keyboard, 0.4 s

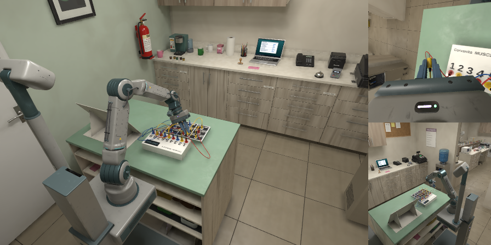R -31 796 1017, 38 83 -42, -87 47 15, 12. Base. Camera 996, -3 58 81, 100 6 0

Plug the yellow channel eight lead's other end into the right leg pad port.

> a25 r2 w104 i16 e11 l10 x11
